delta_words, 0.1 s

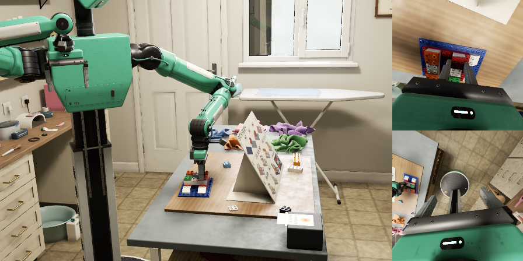R -444 257 1521, 0 100 0, -92 0 -39, 110. L 1 691 1756, 1 100 0, -13 0 -99, 31. Base. Camera 1604, -1 27 96, 100 3 0

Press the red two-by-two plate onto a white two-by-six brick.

R right 0 tipaway 0 L down 1 near 2 close 10 B500500500
